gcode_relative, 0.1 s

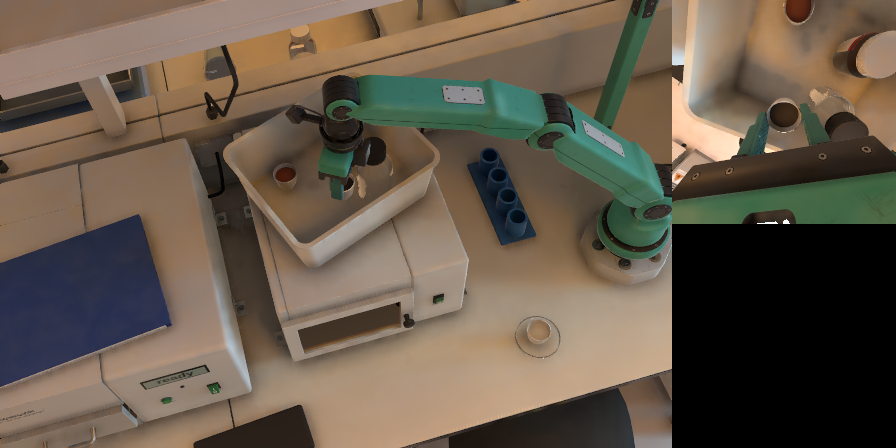R 560 -108 359, 6 -1 -100, -51 -86 -2, 44. Camera 681 640 1478, -7 -51 -86, -96 26 -8

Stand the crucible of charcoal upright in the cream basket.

G91 G1 X9.8 Y-6.9 Z-14.1 A0.0 B0.0 C-0.4 S40.2
